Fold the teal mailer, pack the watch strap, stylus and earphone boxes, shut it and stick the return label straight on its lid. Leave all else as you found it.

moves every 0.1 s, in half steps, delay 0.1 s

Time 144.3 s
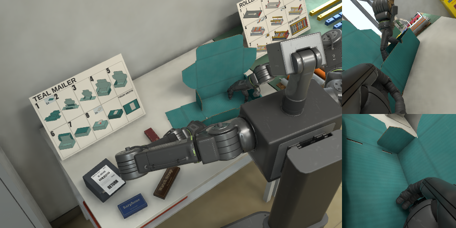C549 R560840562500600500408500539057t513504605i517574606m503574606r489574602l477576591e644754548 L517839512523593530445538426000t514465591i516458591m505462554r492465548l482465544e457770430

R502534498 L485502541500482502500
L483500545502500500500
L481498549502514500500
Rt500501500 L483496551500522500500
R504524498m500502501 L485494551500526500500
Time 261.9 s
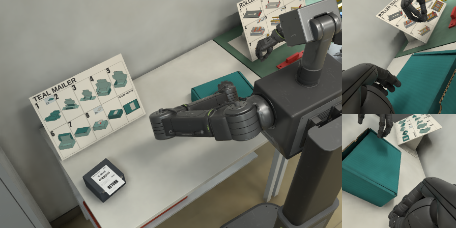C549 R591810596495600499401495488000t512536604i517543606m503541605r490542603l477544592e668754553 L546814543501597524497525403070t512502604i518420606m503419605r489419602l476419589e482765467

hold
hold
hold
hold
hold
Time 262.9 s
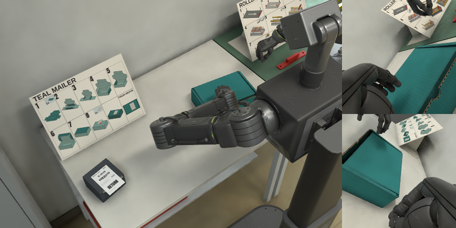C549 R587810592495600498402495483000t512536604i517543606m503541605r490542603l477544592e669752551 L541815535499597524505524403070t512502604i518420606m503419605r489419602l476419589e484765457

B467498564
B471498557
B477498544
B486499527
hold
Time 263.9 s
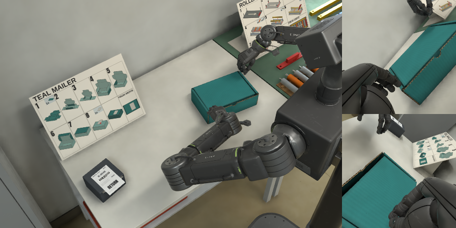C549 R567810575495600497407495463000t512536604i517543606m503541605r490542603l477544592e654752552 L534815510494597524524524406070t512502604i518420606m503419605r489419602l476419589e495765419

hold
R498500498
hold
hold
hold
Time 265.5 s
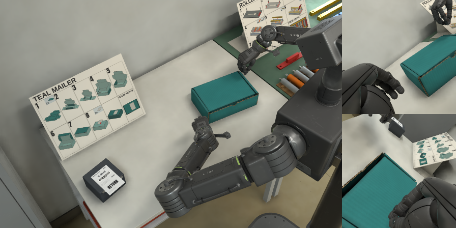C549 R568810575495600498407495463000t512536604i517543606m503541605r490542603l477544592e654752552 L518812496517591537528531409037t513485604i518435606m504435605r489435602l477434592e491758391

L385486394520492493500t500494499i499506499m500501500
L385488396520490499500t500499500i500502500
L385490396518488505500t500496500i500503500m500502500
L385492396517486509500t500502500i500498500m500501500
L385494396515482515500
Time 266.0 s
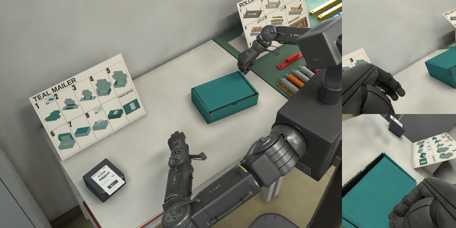C549 R568810575495600498407495463000t512536604i517543606m503541605r490542603l477544592e654752552 L494808475519583552535544417029t513481604i518441605m504438605r489438602l477436592e501752364

L385498396515480517500t500502500i500498500
L385500394515474523500
L385504394514470525500e577550453
L387508396514466529500
L389512396512462531500
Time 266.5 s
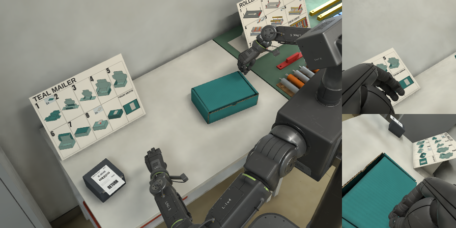C549 R568810575495600498407495463000t512536604i517543606m503541605r490542603l477544592e654752552 L474807459503579561539555426032t512483604i518438605m504438605r489438602l477436592e511756354

L396516403510458533500
L404520411510456533500
L413526422510454533500
L422530431510454533500
L432536439508454531500
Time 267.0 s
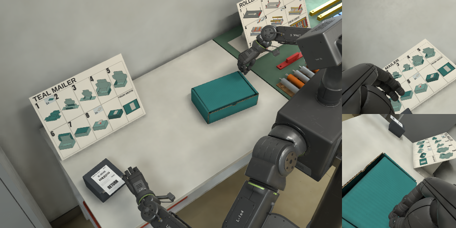C549 R568810575495600498407495463000t512536604i517543606m503541605r490542603l477544592e654752552 L453809442472572564543569441032t512483604i518438605m504438605r489438602l477436592e525770353

L443538450508454529500
L462530465505466520500
hold
hold
hold
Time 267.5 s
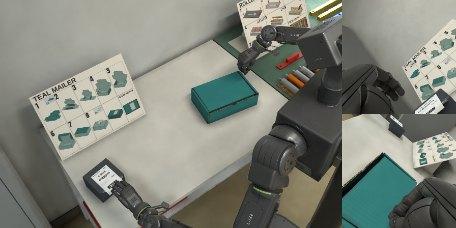C549 R568810575495600498407495463000t512536604i517543606m503541605r490542603l477544592e654752552 L442815433446562557543579455032t512483604i518438605m504438605r489438602l477436592e536786363

hold
hold
L500518504504498502500t500498500i500502500m500502500r500502500l500502500
L497534508506498504500t500496500m500501500
L495548516508496507500t500498500m500502500
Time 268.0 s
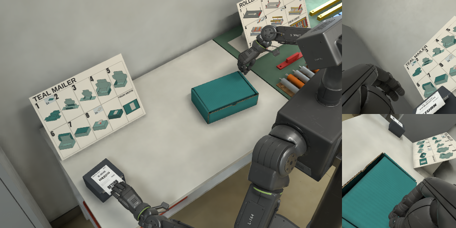C549 R568810575495600498407495463000t512536604i517543606m503541605r490542603l477544592e654752552 L441815433444561556543579456031t513483604i518439605m504439605r489438602l477436592e537787364

L491550519507498509500t500497500i500501500l500501500
L484544527509496509500t500501500
L480538531509498509500
L476524532508498507500
L474512530
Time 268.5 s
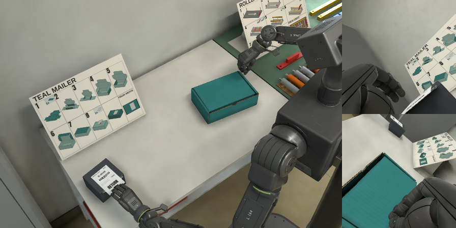C549 R568810575495600498407495463000t512536604i517543606m503541605r490542603l477544592e654752552 L439824437440555558540584462027t513481604i518441605m504440605r489440602l477438592e537794376

L474504528
L474502524
L483500517
hold
hold
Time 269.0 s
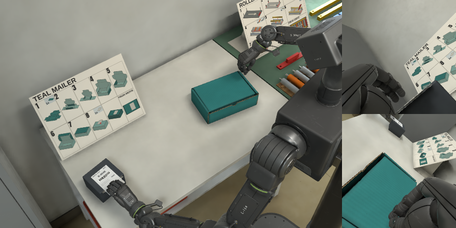C549 R568810575495600498407495463000t512536604i517543606m503541605r490542603l477544592e654752552 L433826442439553559538585464028t512481604i518441605m504441605r489440602l477438592e531795384

L500498500t500498500i500502500m500503500r500502500l500503500
Lt500496500i500504500m500505500r500505500l500505500
Lt500496500i500504500m500505500l500505500
Lt500496500i500504500m500505500r500505500l500505500
Lt500496500i500504500m500505500r500505500l500505500
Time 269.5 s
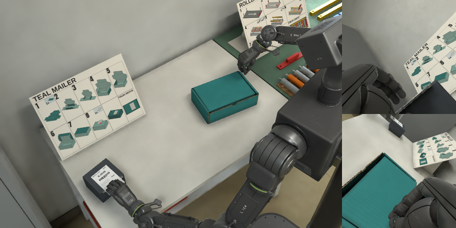C549 R568810575495600498407495463000t512536604i517543606m503541605r490542603l477544592e654752552 L433826443439553559538585464021t513478604i518444605m504445605r489443602l477442592e531795384

Li500504500m500505500r500505500l500505500
Lt500496500i500505500m500505500r500505500l500505500
Lt500496500i500505500m500505500r500505500l500505500
Lt500496500i500505500m500505500r500505500l500505500
Lt500496500i500505500m500505500r500505500l500505500
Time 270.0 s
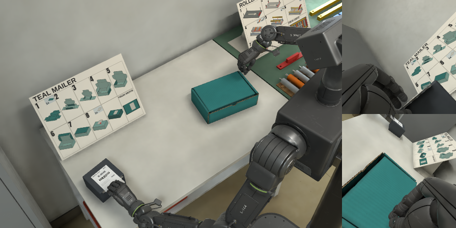C549 R568810575495600498407495463000t512536604i517543606m503541605r490542603l477544592e654752552 L433826443439553559538585464008t513473604i518451605m504452605r489451602l477450592e531795384

Lt500496500i500505500m500500499r500505500l500504500
Lt500496500i500505500m500500499
Lt500499499i500502499m500502499r500503500l500503500
Lt500495498i499504498m500503499r501501500l500504500
Lt501491497i499505497m500504499r501502499
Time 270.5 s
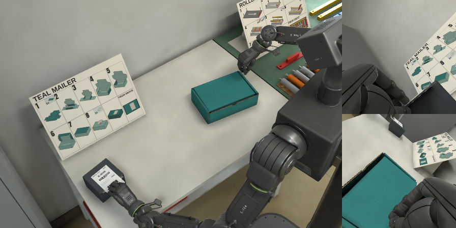C549 R568810575495600498407495463000t512536604i517543606m503541605r490542603l477544592e654752552 L433826443439553559538585464002t513470605i518455606m504454605r489457603l476456592e531795384

Li500504498
Li500503498
Li500503498
Li500503498
L500500498
L502492496
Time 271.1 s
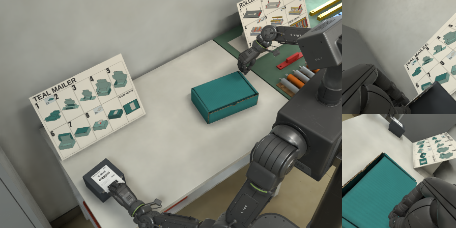C549 R568810575495600498407495463000t512536604i517543606m503541605r490542603l477544592e654752552 L433826443439553559538585464000t513469604i518457606m503455605r490458602l476459592e531795384

L507482492
L509472491
L511464487
L515452483
L517442481
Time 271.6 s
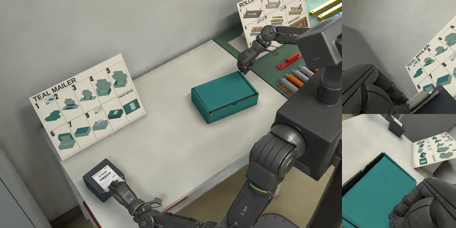C549 R568810575495600498407495463000t512536604i517543606m503541605r490542603l477544592e654752552 L434821441439553559539585464000t513467604i518459605m503457605r490458602l476459592e533794379

L517436483
L517434485
L517432485
L521432487498500500500
L528436504488498493500
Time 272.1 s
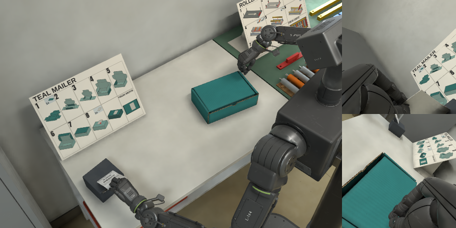C549 R568810575495600498407495463000t512536604i517543606m503541605r490542603l477544592e654752552 L437808438439553559539585463000t513467604i518459605m503457605r490458602l476459592e536790370

L538442529475496486500
L554452558467496482500
L567460581465496482500
L576470593469496484500e439448478
L580474598473498486500e438462500
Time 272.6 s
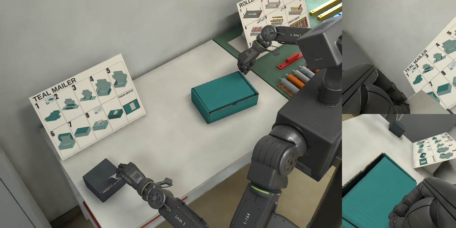C549 R568810575495600498407495463000t512536604i517543606m503541605r490542603l477544592e654752552 L445800447443568547547574451000t513467604i518459605m503456605r490458602l476459592e532782360

L582480598477498488500
L580482600479500491500
L580484600483502491500
L579486602484502493500
L579488602488504493500
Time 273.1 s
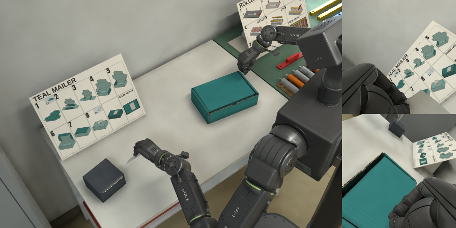C549 R568810575495600498407495463000t512536604i517543606m503541605r490542603l477544592e654752552 L462797468448578535553561441000t513467604i518459605m503456605r490458602l476459592e521781367

L579490602490504495500
L579492602
L581492602494506498500e505546601
L581494602e509542601
L581494602498508498500e515538601
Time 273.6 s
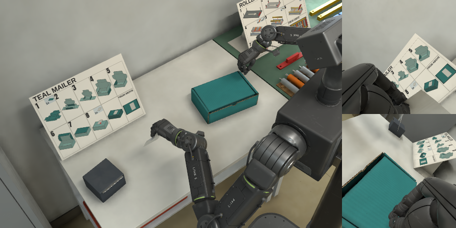C549 R568810575495600498407495463000t512536604i517543606m503541605r490542603l477544592e654752552 L477796488451581531553557437000t513467604i518459605m503456605r490458602l476459592e522790386

L580496600500508500500e523534600
L580496600502508500500e530530598
L582496598504508500500e534526596
L582498598506508500500e536522593
L582498596506510502500
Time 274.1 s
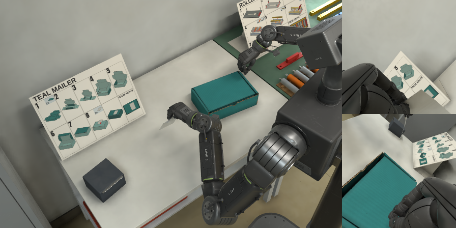C549 R568810575495600498407495463000t512536604i517543606m503541605r490542603l477544592e654752552 L491795506452581534550557435000t513467604i518459605m503456605r490458602l476459592e526795401

L582498596508510503500
L584500596510512503500e519500579
L584500596512512503500e517496575
L584502594514512503500e519494573
L584502592514514503500
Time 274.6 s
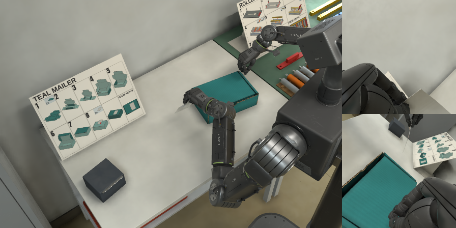C549 R568810575495600498407495463000t512536604i517543606m503541605r490542603l477544592e654752552 L507796525453578541545561435000t513467604i518458605m503456605r490458602l476459592e532797417

L584504590516514505500
L586506590518516505500
L588506588522516505500e542492561
L590508586524518506500t501494498i499502498m500503498e520482561
L591508584526520506500e494470564
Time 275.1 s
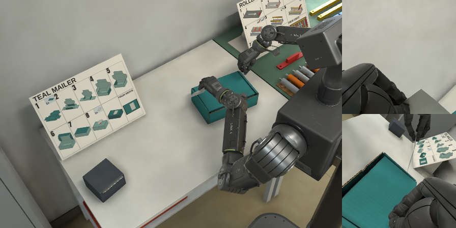C549 R568810575495600498407495463000t512536604i517543606m503541605r490542603l477544592e654752552 L525797545455570555536571439000t513467604i518458605m503457605r490458602l476459592e541796433

L591512580530522506500e479462569
L591514576534524506500e473454572
L588516568534526506500e479452573
L565512546526520504500e484460555
L538508525516514503500
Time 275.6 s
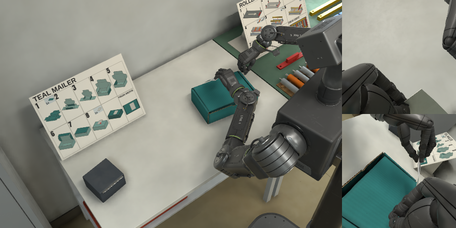C549 R568810575495600498407495463000t512536604i517543606m503541605r490542603l477544592e654752552 L541799560461557572526582449000t513467604i517459605m503457604r490458602l476459592e538790443

Lt501494498i500501499m500501500
L504500498
hold
hold
hold
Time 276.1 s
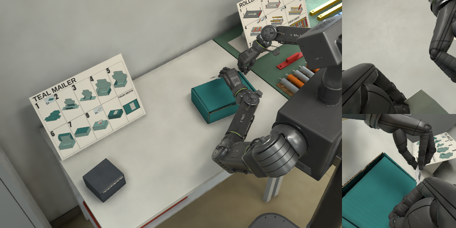C549 R568810575495600498407495463000t512536604i517543606m503541605r490542603l477544592e654752552 L544799562463553577523585452000t512467604i517459605m503457605r490458602l476459592e537787447

hold
L498498496
hold
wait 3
L501512492502496494500e502498504
L503528486505492492500e504496506
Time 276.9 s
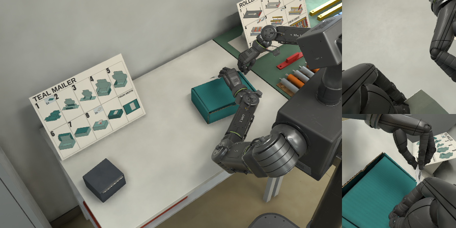C549 R568810575495600498407495463000t512536604i517543606m503541605r490542603l477544592e654752552 L544799562463553577523585452000t512467604i517459605m503457605r490458602l476459592e536787447

L503538484505492492500e503496508
L505538484e501496508
L507536480e496496504
R494500498 L510534475e496500498
R462506501 L510536471
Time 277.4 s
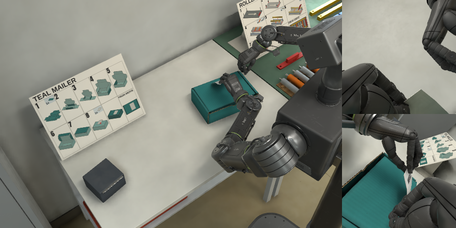C549 R568810575495600498407495463000t512536604i517543606m503541605r490542603l477544592e654752552 L545806560463553576528585455000t512467604i517459605m503457605r490458602l476459592e536787448

R426516503 L512538471t500494498i500501499m501503499
R394524501 L510542473
R380532494 L510546475
R377536480502502500500 L508546476
R386536470 L509542481
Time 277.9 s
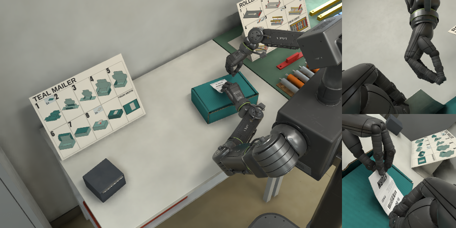C549 R552814576495600497407495463000t512536604i517543606m503541605r490542603l477544592e641757553 L547814555463553576528585455000t512467604i517459605m504457605r490458602l476459592e537788446

R416526470 L507530486
L505516490
hold
hold
hold
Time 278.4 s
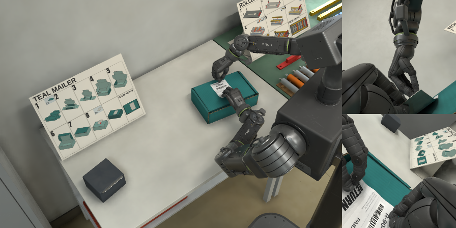C549 R539818572495600498407495464000t512536604i517543606m503541605r490542603l477544592e627761551 L548819553463553576528585455000t512467604i517459605m504457605r490458602l476459592e539790445

R500500496500500500500
hold
hold
R500508498
R500518498
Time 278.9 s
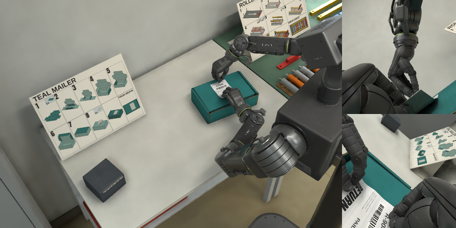C549 R539819572495600498407495464000t512536604i517543606m503541605r490542603l477544592e627761551 L548819553463553576528585455000t512467604i517459605m504457605r490458602l476459592e539790445

R500526498
R500528496 Lt500495499i501499500m500501499
R500520496 Lt500498500i500501500
R500512496 Lt500501500i500499500m500499500r500499500l500499500
Li500499500m500499500r500498500l500498500
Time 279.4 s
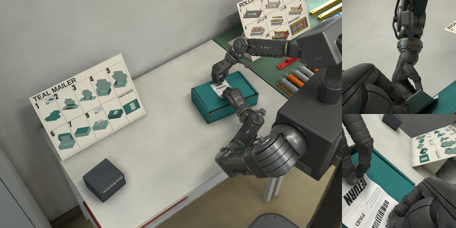C549 R539823572495600498407495464000t512536604i517543606m503540605r490542603l477544592e626763550 L548819553463553576528585455000t512468604i517458605m504457605r490458602l476459592e539790445

Lt500502499i500498500m500498500r500497500l500497500
Lt500502500i500496501m500497500r500497500l500497500
Lt500505500i500490501m500493500r500493500l500494500
Lt501507500i500487500m500493500r500492500l500489500
Lt501508500i500488501l500491500
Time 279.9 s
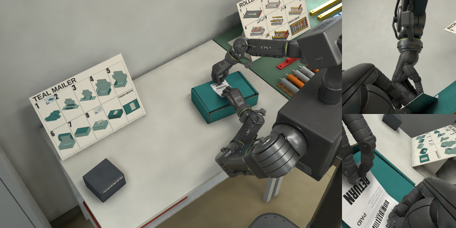C549 R539823572495600498407495464000t512536604i517543606m503540605r490542603l477544592e625763550 L548819553463553576528585455010t512474604i517452606m504450605r490451601l476452592e539790445

Lt501506500i500495500r500496501l500494500
Lt501504500
Li501501499m499499501
Lt501501500
Lt501500500
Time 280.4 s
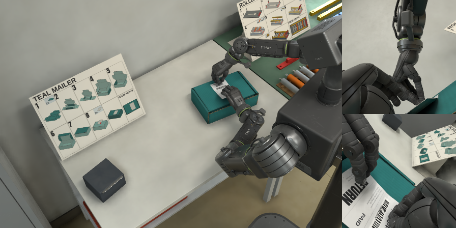C549 R539823572495600498407495464000t512536604i517543606m503540605r490542603l477544592e625763550 L548819553463553576528585455020t512480604i518447605m503448605r490447602l476446592e539790445

L502498496t501499500
L507498484t501498500
L512498473t500496500
L515500461t500495500
R504504498 L515500453498502500500t499501500i500495500m500495499r500495500l501495500
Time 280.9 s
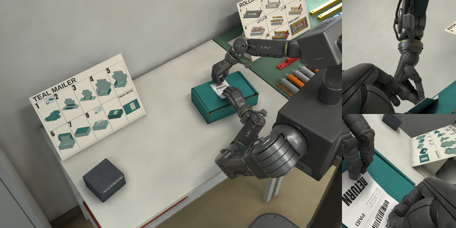C549 R539823572495600498407495464000t512536604i517543606m503540605r490542603l477544592e625763550 L549819550463553576528585455016t513476604i518447605m503447606r490447602l476446592e539791443

R522504507 L512492437494514500500t499508500i500490500m500490499r500490500l500490500
R535504514 L505480420488526499500t500514500i500485500m500485500r500485500l501488500e419502422
R520504505 L492470405484534499500t500517500i500483500m500483500r500488500l500485500e392488407
R487504489 L478462402482538499500t500517500i500484500m500484500r500484500l500486499
R456504475 L462458403484536499500
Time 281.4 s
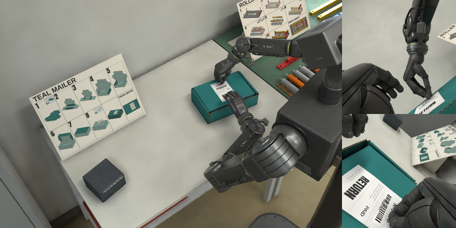C549 R542823574495600498407495464000t512537604i517543606m503540605r490542603l477544592e628762550 L551817537472558577522581446049t513491605i518429606m503429605r490431603l477428592e529792432

R442504466 L450456408486534499500l500494498
R457504457 L440454412486532499500e394436409
R485504447 L435454418488530497500e400426413
R510504441 L431452421488526497500
R528506442 L429452425488524499500
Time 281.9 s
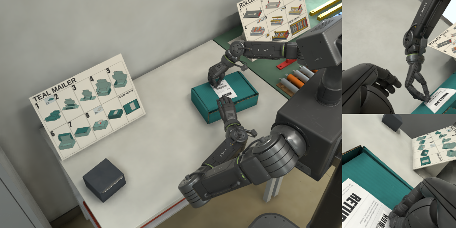C549 R535823567495600499407495464000t512536604i517543606m503540605r490542603l477544592e623763550 L541809521489566575510575435066t512500604i518422605m503422605r490422603l477420590e508783414

R543504463 L427452427490522499500
R557504490 L428454433490522499500
R565504512 L445466450e464436439
R571504521
R562504502
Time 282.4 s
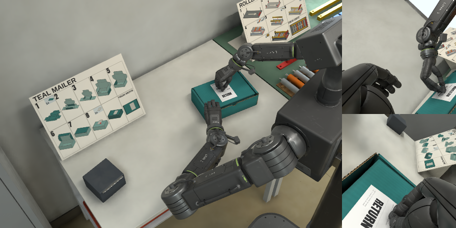C549 R543823563495600499407495464000t512537604i517543606m503541605r490542603l477544592e633763550 L529801508499570571501571430066t512500604i518422605m503422605r490422603l477420590e495768397

R552504475
R541504451
R532504440
R504502442
R473502450
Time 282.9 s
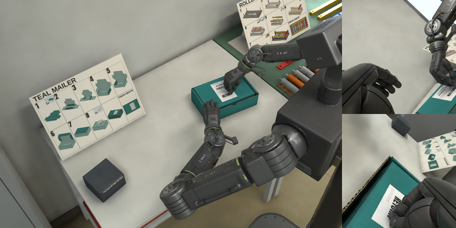C549 R552824558495600499407495464000t512537604i517543606m503540605r490542603l477544592e643761550 L528800507500571571501571429066t512500604i518422605m503422605r490422603l477420590e494765396

R449502456
R440496464m500500499l499500500
R463466478498502502500t501497501i500504501m500509502r499509501l497508502
R496432494498502504500t500478502i501524502m499525503r499520502l497522502
R537408511t500465501i501533500m499531502r499534500l500531499
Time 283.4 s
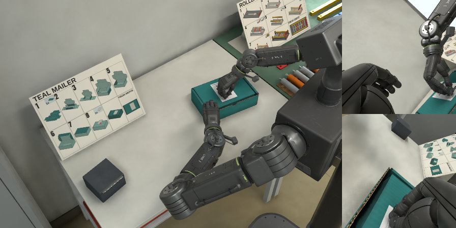C549 R544822552495600498407495465000t512535604i517546606m503545606r489547603l475549593e638763550 L527800508500571571501571429066t512500604i518422605m503422605r490422603l477420590e494765396

R569404521500502506500t500469500i500525499m501528499r501527499l501522498
R588414530500504504500i500516497l501513497
R600426533498504504500m501508498r501506498l502507497
R608438537t500497499
R612448538498502502500l501503499
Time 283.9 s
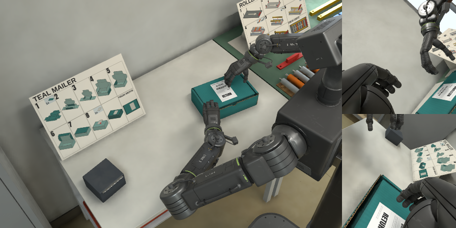C549 R560804557492600498406491467065t512501605i518579605m503579605r489579602l477578591e656751552 L528800507500571571501571429066t512500604i518422605m503422605r490422603l477420590e494765396

R616454540498500502500
R612460538498500502500
R584470528498500502500
hold
R522492505
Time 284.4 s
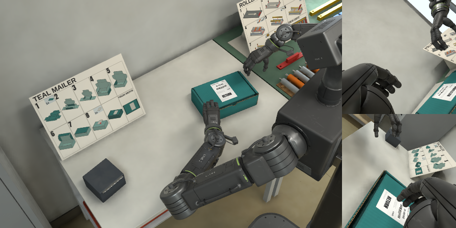C549 R577798564490599497406490467067t512500604i518579605m503579605r489579602l477580590e669741548 L528800507500571571501571429066t512500604i518422605m503422605r490422603l477420590e494765396

L498500498
hold
hold
hold
hold
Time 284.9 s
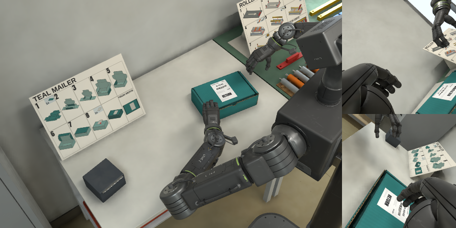C549 R579797564490599497406490467067t512500604i518579605m503579605r489579602l477580590e671740548 L528800508500571571501571429066t512500604i518422605m503422605r490422603l477420590e494765396

R500498498
hold
hold
hold
hold
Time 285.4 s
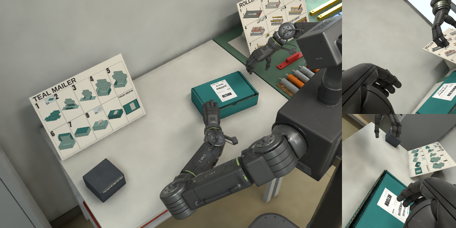C549 R579797564490599496406490467067t512500604i518579605m503579605r489579602l477580590e671740548 L528800508500571571501571429066t512500604i518422605m503422605r490422603l477420590e494765396

done
